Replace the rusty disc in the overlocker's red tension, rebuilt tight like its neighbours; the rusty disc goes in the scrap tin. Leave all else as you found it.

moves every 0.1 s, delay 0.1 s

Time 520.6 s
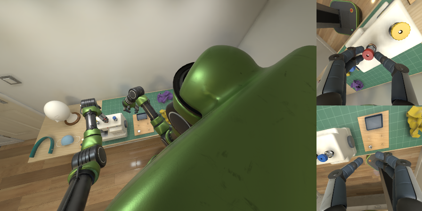C558 R447683350500600500599500512028t500477646i512522647m488522647e517655289 L388697340519597485422524558021t500519646i512481647m488481647e426625259

L500499497500476499500t500491496i500508497m500506498
L500500496500455499500t500483492i500514494m500512495
L500500496500439500500t500480490i500516493m500515494
L500499496500433500500t500480491i500516494m500515494
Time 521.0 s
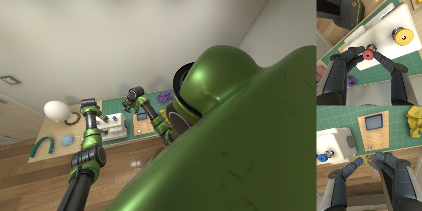C558 R447683350500600500599500512028t500477646i512522647m488522647e517655289 L388697339524597494406525522018t500517644i512482646m488483646e426624260

L501498495500431501500t500480491i500517494m500515494
L502498496499431500500i500517493m500516494
L502498496499431500500
L502498497499431500500
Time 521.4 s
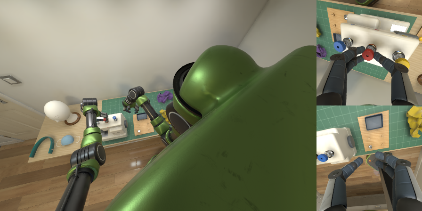C558 R447683350500600500599500512028t500477646i512522647m488522647e517655289 L388697339520597514420525446017t500517644i512483646m488483646e425621263

L503498497499431500500
L503498498499431500500
L503498498500431499500
L503498499500431499500
